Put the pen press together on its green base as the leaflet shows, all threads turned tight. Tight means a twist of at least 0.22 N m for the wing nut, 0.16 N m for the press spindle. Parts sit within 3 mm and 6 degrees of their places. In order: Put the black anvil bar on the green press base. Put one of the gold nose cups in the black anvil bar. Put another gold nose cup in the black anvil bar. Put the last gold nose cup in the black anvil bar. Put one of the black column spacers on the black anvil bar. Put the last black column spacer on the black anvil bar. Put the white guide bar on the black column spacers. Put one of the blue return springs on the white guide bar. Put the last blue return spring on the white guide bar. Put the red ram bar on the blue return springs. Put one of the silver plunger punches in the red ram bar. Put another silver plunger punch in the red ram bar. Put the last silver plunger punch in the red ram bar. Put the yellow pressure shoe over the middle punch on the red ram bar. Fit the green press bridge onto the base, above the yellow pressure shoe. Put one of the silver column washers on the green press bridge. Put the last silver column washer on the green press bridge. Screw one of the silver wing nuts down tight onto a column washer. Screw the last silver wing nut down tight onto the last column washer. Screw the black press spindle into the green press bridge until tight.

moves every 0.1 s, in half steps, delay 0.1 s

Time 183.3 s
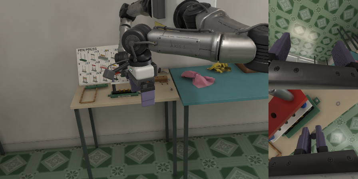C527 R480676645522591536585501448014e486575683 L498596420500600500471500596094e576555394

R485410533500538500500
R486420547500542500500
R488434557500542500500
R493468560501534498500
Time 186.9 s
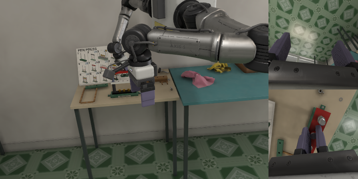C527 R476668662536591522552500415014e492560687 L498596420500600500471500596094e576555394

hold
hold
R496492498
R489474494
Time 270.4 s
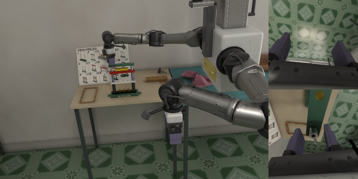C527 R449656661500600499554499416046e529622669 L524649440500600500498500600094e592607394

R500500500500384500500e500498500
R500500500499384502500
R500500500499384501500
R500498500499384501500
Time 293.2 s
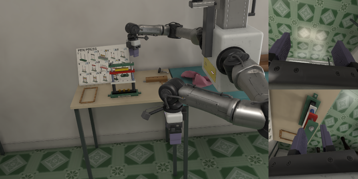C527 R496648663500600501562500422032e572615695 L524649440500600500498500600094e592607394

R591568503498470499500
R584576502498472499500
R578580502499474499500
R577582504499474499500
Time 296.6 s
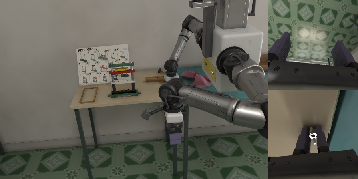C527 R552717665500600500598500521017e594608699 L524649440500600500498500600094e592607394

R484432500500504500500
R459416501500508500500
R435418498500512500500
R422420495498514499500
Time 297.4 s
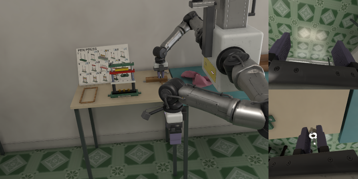C527 R532688664500600499600500507017e595603699 L524649440500600500498500600094e592607394

R419422495500514500500
R420422496501516498500
R420422496501516498500
R420422496500516500500e433534489
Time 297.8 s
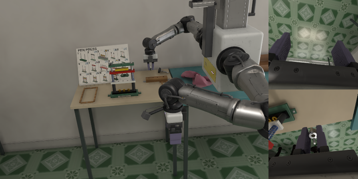C527 R513669663501600500600499494017e584612698 L524649440500600500498500600094e592607394

R420422496502514501500
R418422497502514501500
R418430497500516500500
R419452495500514500500
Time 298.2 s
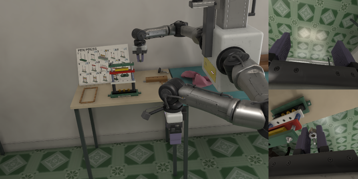C527 R496652663500600499599500483017e568618694 L524649440500600500498500600094e592607394

R429480496501512501500
R457508497
R484524500
R500520500
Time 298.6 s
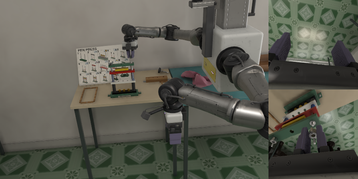C527 R484648662500600500597500476017e558621690 L524649440500600500498500600094e592607394

R502508501500500500500
hold
hold
hold
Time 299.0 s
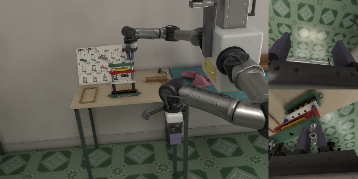C527 R483651662500600500597500476017e559621690 L524649440500600500498500600094e592607394

R503504500
R503508500
R501510501
R500510500
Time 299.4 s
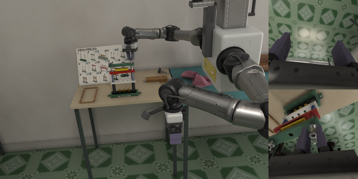C527 R484652662500600500597500476017e559621690 L524649440500600500498500600094e592607394

R500510500
R500508500
R500508500
R500508500
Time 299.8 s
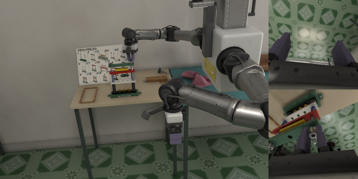C527 R484654662500600500597500476017e559622690 L524649440500600500498500600094e592607394

R500510500
R500512500
hold
hold
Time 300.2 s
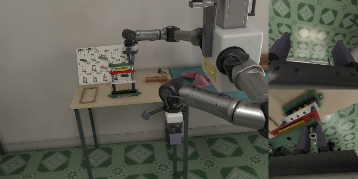C527 R484655662500600500597500476017e559622690 L524649440500600500498500600094e592607394

R500504503500546500500
R500504503500592500500
R500504503500614500500
R500504503501614499500
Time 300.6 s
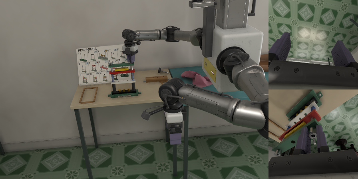C527 R484655662500600499585500447017e560623690 L524649440500600500498500600094e592607394

R500504503501614499500
R500504503501614499500e500500500
R500504503501616499500
R499504504501616498500
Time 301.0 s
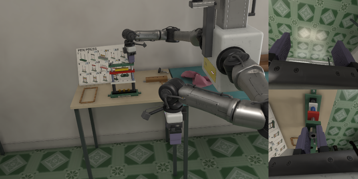C527 R484656662500600499509499400017e559623690 L524649440500600500498500600094e592607394

R499504504503614500500
R499504504503614500500
R499504504501616501500
R499504504501616501500
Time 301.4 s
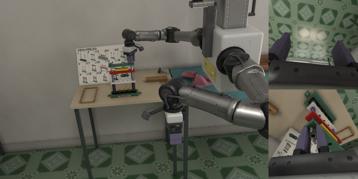C527 R484656661500600499432500426017e559624690 L524649440500600500498500600094e592607394

R499504504501616499500
R499504504501614499500
R499504504501614499500
R499504504503614500500e501498501
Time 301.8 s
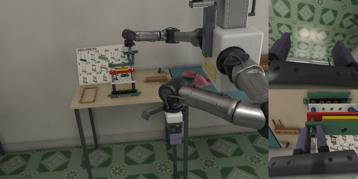C527 R484656661500600499400500500017e559625689 L524649440500600500498500600094e592607394

R499504504503616500500
R502504504501608498529
R502504504500570500500
hold
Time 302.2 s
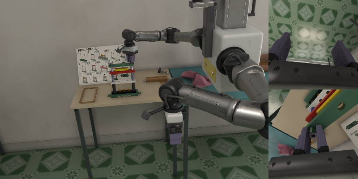C527 R484656661500600499429501570017e559625689 L524649440500600500498500600094e592607394

hold
hold
R498498499
hold
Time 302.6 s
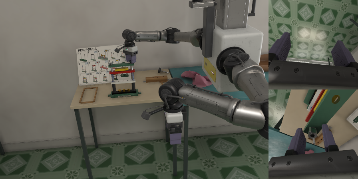C527 R484656662500600500432500574046e560625690 L524649440500600500498500600094e592607394

hold
R500500500500492500500
R500500500500454500500
R500500500500410500500
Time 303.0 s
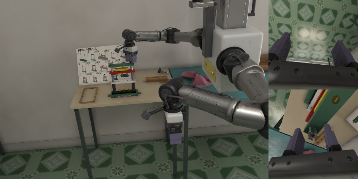C527 R484656662500600500431500572046e559625690 L524649440500600500498500600094e592607394

R500500500500388500500
R500500500500384500500
R500500500500384500500
R500500500500382500500
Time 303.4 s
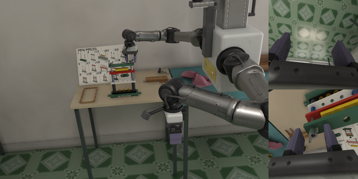C527 R484656662500600500400500507046e559625690 L524649440500600500498500600094e592607394

R500500500500382500500
R500500500500384500500
R500500500500384500500
R500500500499384501500
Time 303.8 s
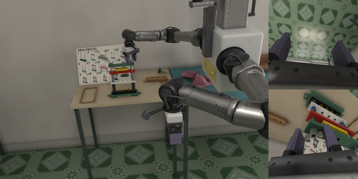C527 R484656662500600500438500422046e559624690 L524649440500600500498500600094e592607394

R500500500497384500500
R500500500500382500500
R500500500500382500500
R500500500500384500500
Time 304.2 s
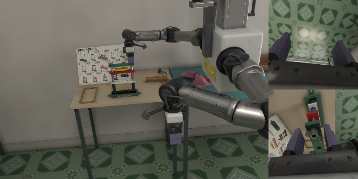C527 R484656662500600500518500402046e559623690 L524649440500600500498500600094e592607394

R500500500500384500500
R500500500500382500500
R500500500500382500500
R500500500500384500500
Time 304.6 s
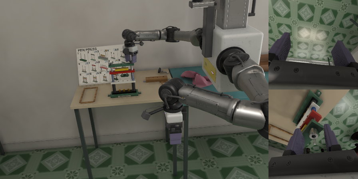C527 R484656662500600500586500450046e559623690 L524649440500600500498500600094e592607394

R500500500500384500500
R500500500499384499500e503490503
R500500500499382499500
R499500501500390500460
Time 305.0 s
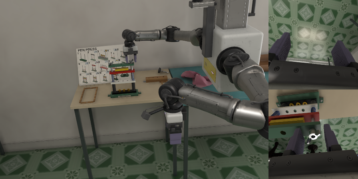C527 R484656662500600500595500532046e560621690 L524649440500600500498500600094e592607394

R500500500500430500460
R500500500500474500460
hold
R500500500500502500460
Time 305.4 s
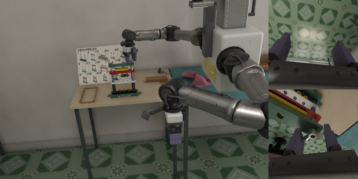C527 R484656662500600500573500568039e559621690 L524649440500600500498500600094e592607394

R501500501500502500490
R501500501500500500490
R501500501500500500490
hold
hold
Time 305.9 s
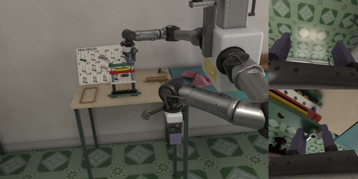C527 R484656662500600500573500568037e560621690 L524649440500600500498500600094e592607394

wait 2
R501500501500548500500
R501500501500596500500
R501500501500616500500
R502500501500616500500
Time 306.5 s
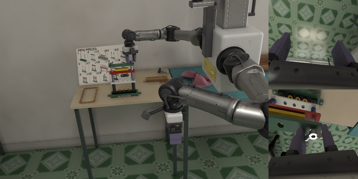C527 R484656662500600500595500530037e560622690 L524649440500600500498500600094e592607394

R502500501501618498500
R500500500501618498500
R499500502500616500500
R499500502500616500500
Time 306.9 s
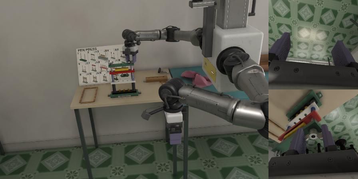C527 R484656662500600499579500439037e560623690 L524649440500600500498500600094e592607394

R499500502501618498500
R499500502501618498500
R497500503500618500500
R497500503500618500500
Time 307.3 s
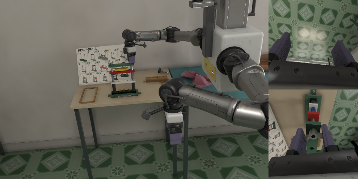C527 R484656662500600500516500401037e560623690 L524649440500600500498500600094e592607394

R497500503501616498500e500498500
R497500503501616499500
R499500504500618500500
R499500504503618500500
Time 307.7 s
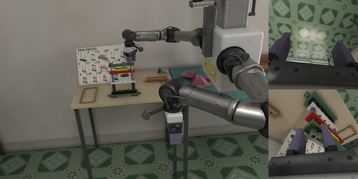C527 R484656661500600499428499430037e560624690 L524649440500600500498500600094e592607394

R498500506501618499500
R498500506501616499500
R499500504503618500500
R500500506503618500500
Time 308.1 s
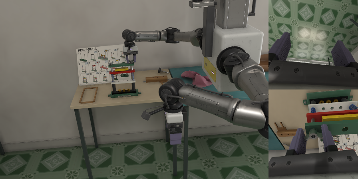C527 R484656661500600499400500498037e559625689 L524649440500600500498500600094e592607394

R500500506501618499500
R500500506501608499510
R500500506501570499509
hold
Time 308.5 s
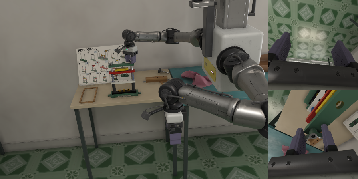C527 R484656661500600500429500570037e559626689 L524649440500600500498500600094e592607394

hold
hold
R500500500500500500500
R500500497500492500500
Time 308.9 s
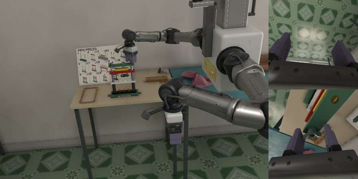C527 R484656662500600500432500574046e559626689 L524649440500600500498500600094e592607394

R501500498500452500500
R500500500500410500500
R500500500500388500500
R500500500500384500500
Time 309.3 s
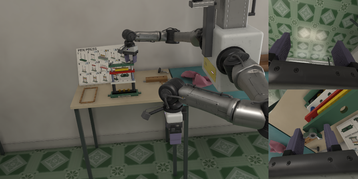C527 R484656662500600500404500528046e559626689 L524649440500600500498500600094e592607394

R500500500498384499500
R500500500498382499500
R500500500500382500500
R500500500499384501500
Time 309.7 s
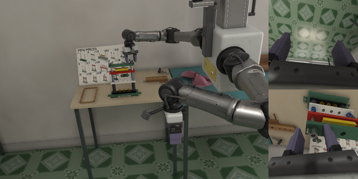C527 R484656662501600500411500455046e559625689 L524649440500600500498500600094e592607394

R500500500499384501500
R500500500500384500500
R500500500500382500500
R500500500500382500500e500488503
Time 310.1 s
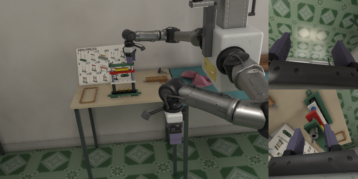C527 R484656662500600500486500401046e559624690 L524649440500600500498500600094e592607394

R500500500500384500500
R501500501500384500500
R500500500497382500500
R500500500497384500500
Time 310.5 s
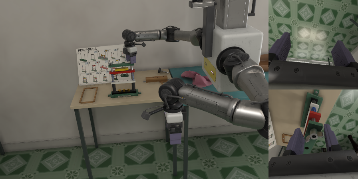C527 R484656662500600500566500425046e560622690 L524649440500600500498500600094e592607394

R500500500500384500500
R500500500500384500500
R500500500500382500500
R500500500500382500500
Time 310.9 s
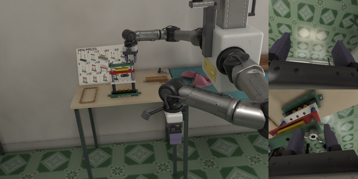C527 R484656662500600500599500490046e560622690 L524649440500600500498500600094e592607394

R500500500500384500500
R500500500500392500460
R500500500500430500460
R500500500500472500460
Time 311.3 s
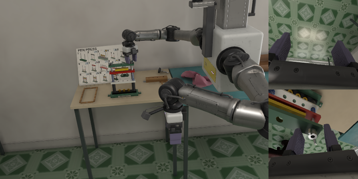C527 R484656662500600500575500566045e560622690 L524649440500600500498500600094e592607394

R500500500500496500460
R500500500500502500465
hold
hold
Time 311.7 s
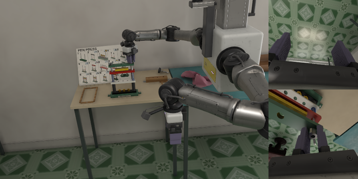C527 R484656662500600500574500568017e560622690 L524649440500600500498500600094e592607394

hold
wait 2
R501500501500548500500
R501500501500596500500
R501500501500616500500
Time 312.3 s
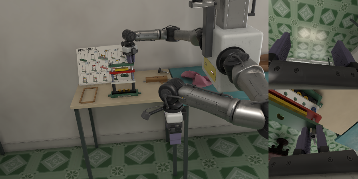C527 R484656662500600500587500549017e560622690 L524649440500600500498500600094e592607394

R501500501500616500500
R500500503500616500500
R500500503500618500500
R500500503500618500500e502496501
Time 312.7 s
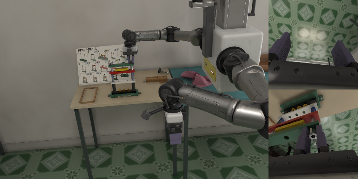C527 R484656662500600500594500467017e560623690 L524649440500600500498500600094e592607394

R499500502500618500500
R499500502500616500500
R499500502500618500500
R499500502500618500500
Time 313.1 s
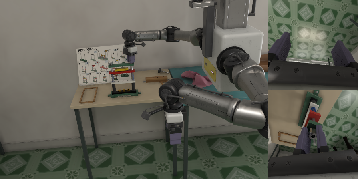C527 R484656662500600500546500411017e560623690 L524649440500600500498500600094e592607394

R497500503501618498500
R499500504501616498500
R499500504500616500500
R499500504501618501500
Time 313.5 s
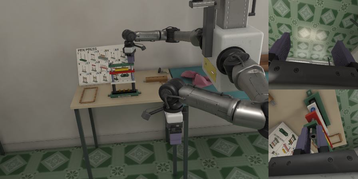C527 R484656661500600499454500411017e559624690 L524649440500600500498500600094e592607394

R499500504503618500500
R499500504503618500500
R499500504501618499500
R499500504501618499500
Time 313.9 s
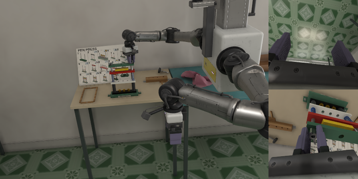C527 R484656661500600499406500467017e559625690 L524649440500600500498500600094e592607394

R499500504503618500500e500500500
R500500506503616500500
R500500506501608499529
R500500506500570500500
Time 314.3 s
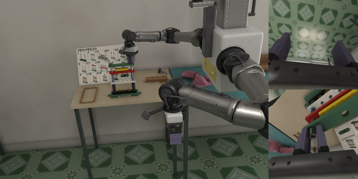C527 R484657661500600500413500549017e559625689 L524649440500600500498500600094e592607394

R502500504500528500500
hold
hold
R498500499
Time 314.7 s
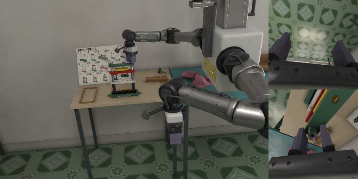C527 R484657662500600499433500574035e560626689 L524649441500600500498500600094e592607394

hold
hold
R500500500500492500500
R500500500500452500500
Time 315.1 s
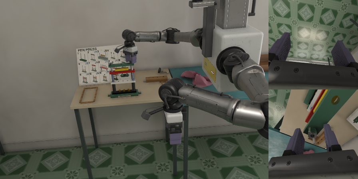C527 R484656662500600499433501574046e559626689 L524649440500600500498500600094e592607394

R500500500500408500500
R500500500500388500500
R500500500500384500500
R500500500500384500500
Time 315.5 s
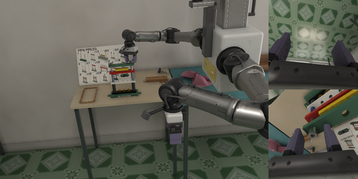C527 R484657662500600500402501517046e559625689 L524649440500600500498500600094e592607394

R500500500500382500500
R500500500499382502500
R500500500499384501500
R500500500500384500500
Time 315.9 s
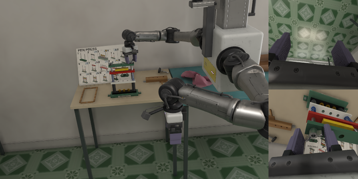C527 R484657662500600500423500437046e559624690 L524649440500600500498500600094e592607394

R500500500500384500500
R500500500500384500500
R500500500500382500500
R500500500500382500500
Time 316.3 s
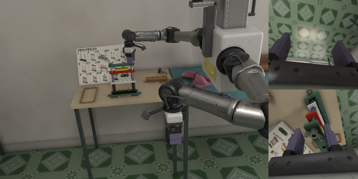C527 R484657662500600500497500400046e559624690 L524649440500600500498500600094e592607394

R500500500500384500500
R500500500500384500500
R500500500499384499500
R500500500499382499500e504488504
